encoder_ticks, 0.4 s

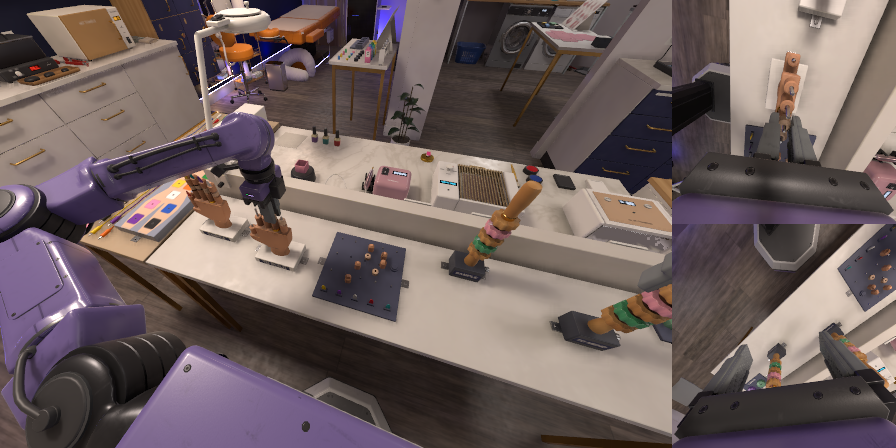R joints 168 69 57 117 66 155 -166, 319 -300 395, 0 0 -100, 50 87 0, 94. L joints 116 73 74 116 -40 -117 -6, 439 309 190, 0 0 -100, 100 4 0, 16. Torso joints 687. Base. Camera 122 26 619, 61 22 -76, 34 -94 0
3963,2836,2694,3377,2801,3808,154,94,3366,2876,2894,3369,1591,722,1984,16,687,0,0,2048

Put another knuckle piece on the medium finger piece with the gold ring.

3963,2836,2694,3377,2800,3809,153,94,3365,2876,2893,3371,1589,723,1984,28,687,0,0,2048
